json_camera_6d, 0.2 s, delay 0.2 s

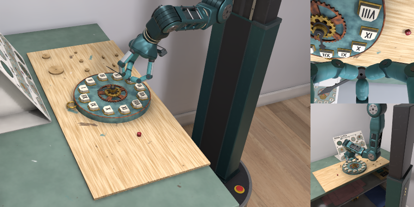R -88 -77 1342, -46 85 25, 22 38 -90, 12, tips 0 -15 136, 12 7 136, -12 7 136. Base. Camera 889, 9 -80 -60
{"arm": {"position": [-0.088, -0.077, 1.342], "rotation": [0.859, 0.362, 0.362, 0.218, 0.382, -0.898], "gripper": 0.012, "thumb": [0.000, -0.015, 0.136], "index": [0.012, 0.007, 0.136], "middle": [-0.012, 0.007, 0.136]}, "base": [0.000, 0.000, 0.000]}

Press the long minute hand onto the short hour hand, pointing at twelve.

{"arm": {"position": [-0.127, -0.098, 1.389], "rotation": [0.633, -0.348, 0.692, 0.758, 0.462, -0.461], "gripper": 0.000, "thumb": [0.000, -0.010, 0.133], "index": [0.005, 0.003, 0.132], "middle": [-0.006, 0.003, 0.131]}, "base": [0.000, 0.000, 0.000]}
